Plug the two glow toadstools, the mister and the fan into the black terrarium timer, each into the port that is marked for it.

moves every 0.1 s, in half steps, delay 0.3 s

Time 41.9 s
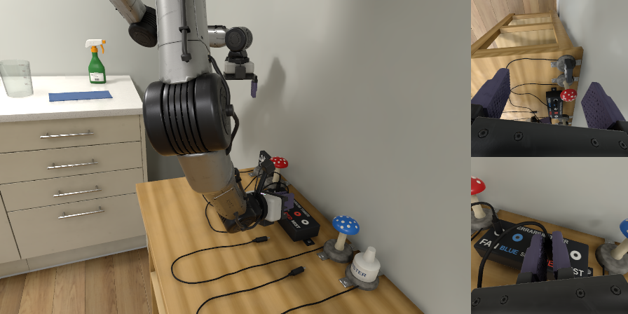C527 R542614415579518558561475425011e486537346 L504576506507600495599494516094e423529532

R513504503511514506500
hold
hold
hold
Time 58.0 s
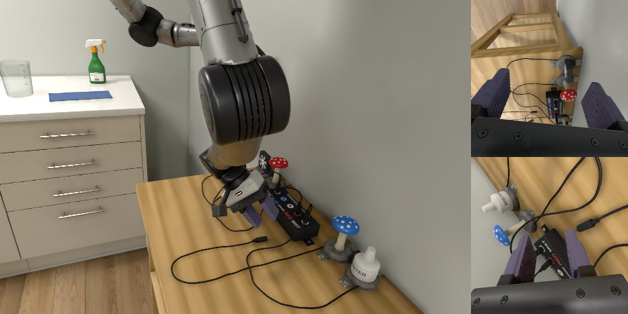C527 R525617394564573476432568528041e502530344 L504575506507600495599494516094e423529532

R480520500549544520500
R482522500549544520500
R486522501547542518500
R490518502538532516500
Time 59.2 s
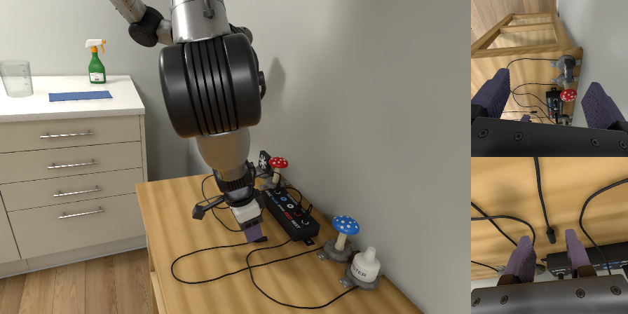C527 R517626395531594512466500594041e493524333 L504575506507600495599494516094e423529532

R529536510491500524500
R526536509489500525500
R518528506493500516500
R507516503
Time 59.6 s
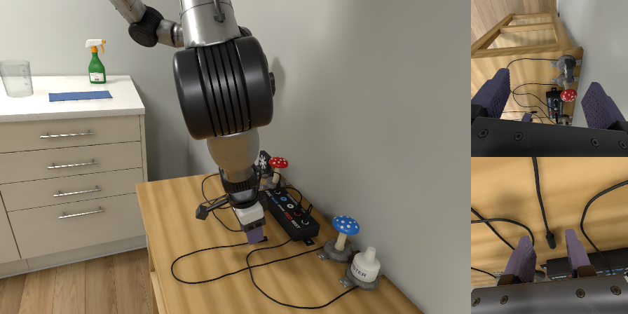C527 R518629396525596509466499594038e498525336 L504576506507600495599494516094e423529532

R498508498
hold
R500504500500500500478
hold
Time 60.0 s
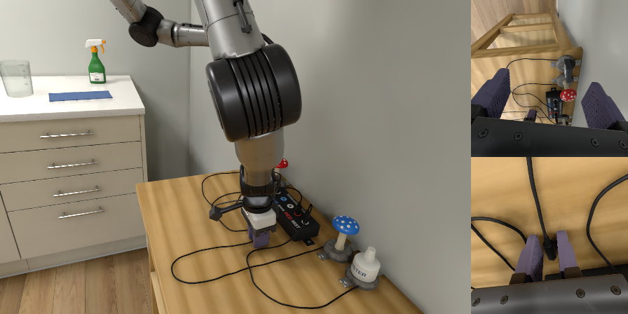C527 R522635397513599505466500594022e505527342 L504575506507600495599494516094e423529532

hold
hold
hold
hold
hold
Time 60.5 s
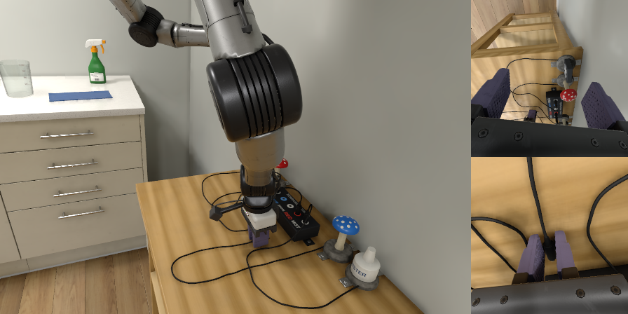C527 R522635397513599505466500594013e506527342 L504576506507600495599494516094e423529532

hold
R500494502495486497500
R501482504490470494500e525488501
R504466507486454491500
R506458509483442487500
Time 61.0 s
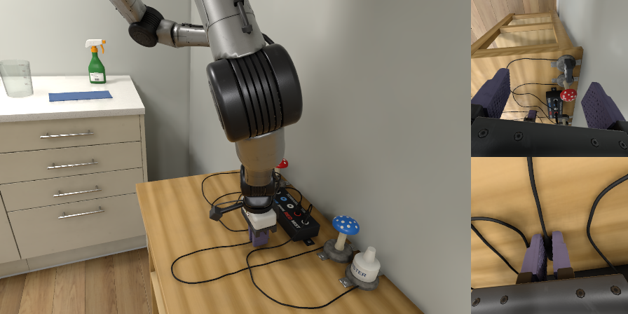C527 R522635397513599504465500594012e506527342 L504576506507600495599494516094e423529532

R505460513482434483500
R506466517481434480500
R509474523482436475500
R511480524482438473500
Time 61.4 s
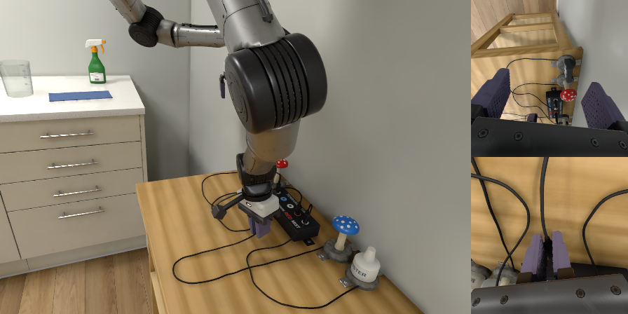C527 R523628398520598500435513575012e511524342 L504575506507600495599494516094e423529532

R512484528481438469500
R510484528480440465500
R510482528481444461500
R510482528479446460500
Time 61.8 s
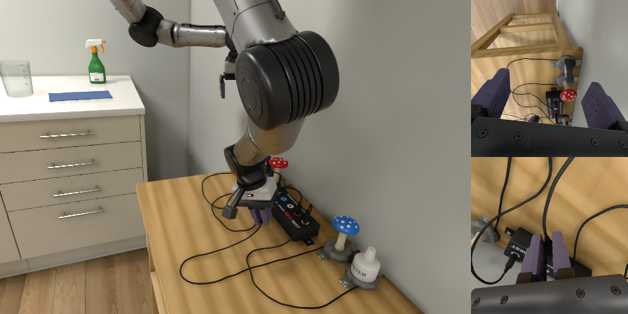C527 R525622403538593500413535535012e515523344 L504575506507600495599494516094e423529532

R513482530476450456500e499518523
R513484532476452454500
R513486532473454453500
R512490534469458453500
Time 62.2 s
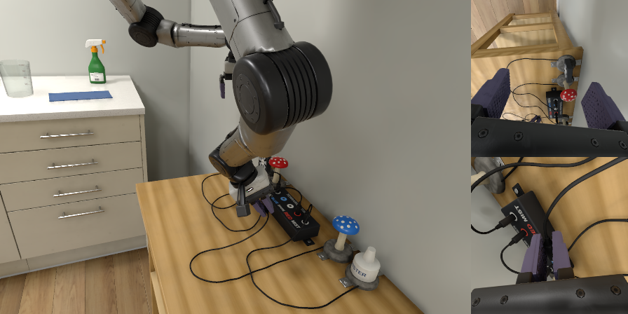C527 R527619409561579507421561492012e514526347 L504575506507600495599494516094e423529532

R512490536467462452500
R510492537463464451500
R510494535461466451500
R510494535457468454500
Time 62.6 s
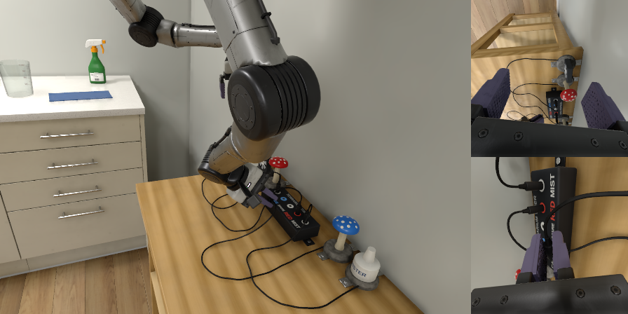C527 R530616416580557516454577456012e513531353 L504576506507600495599494516094e423529532

R511494532454470457500e501520543
R513496532452472457500e506518544
R519500531448474460500
R524504527447476463500
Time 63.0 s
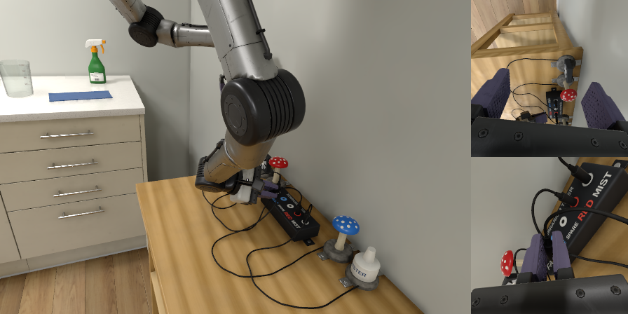C527 R532614424591533525495569428012e511537362 L504576506507600495599494516094e423529532

R531506522443476465500
R537510519444478469500
R530510516454482477500
R521506512468488484500
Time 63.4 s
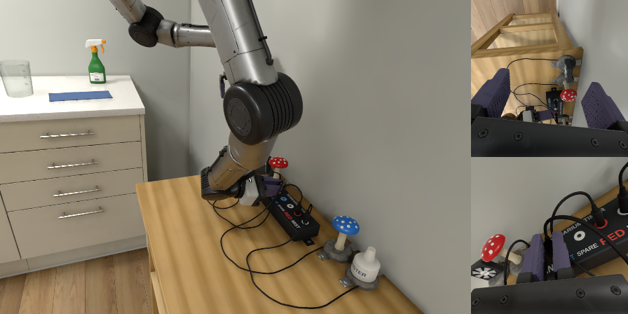C527 R537615430593517533526534410012e512540370 L504576506507600495599494516094e423529532

R509504504482494492500
R504502499493498497500
R500500500
hold
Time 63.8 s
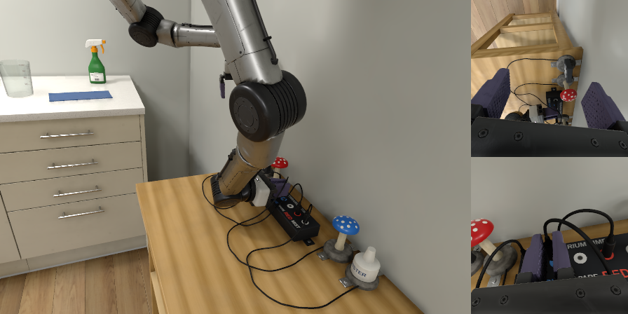C527 R542616433591513539539501408012e514540374 L504575506507600495599494516094e423529532

hold
R500504500
R500508502
R500510502
R500512500
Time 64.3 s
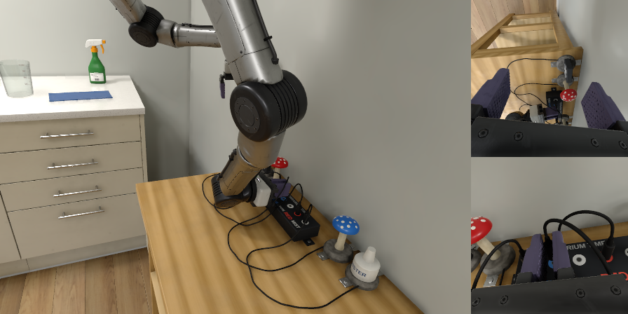C527 R542616433591513539540500408012e515540375 L504575506507600495599494516094e423529532

R502514498
R500514502
R500514500
R500514500
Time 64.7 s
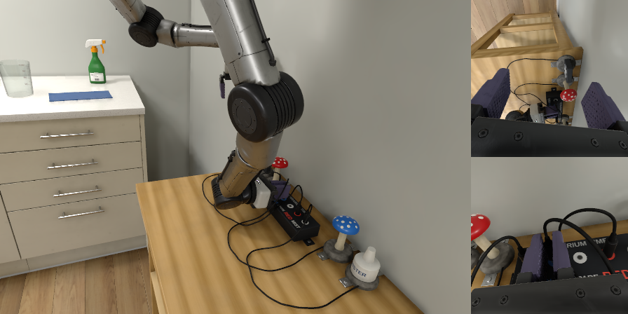C527 R542618433591513539540500408012e513541376 L504575506507600495599494516094e423529532

R498516500
R498514500
hold
hold
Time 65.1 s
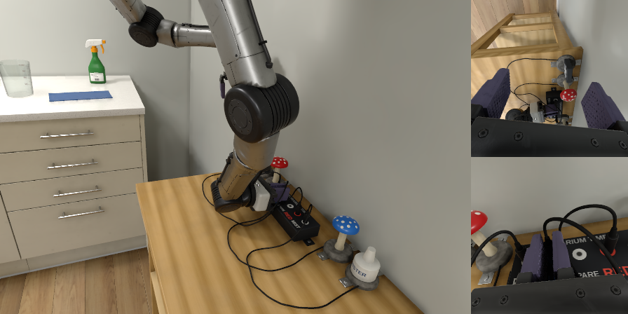C527 R542620433591512539540500408012e512543378 L504576506507600495599494516094e423529532

R498506500
R500500500
R500498500
hold
hold
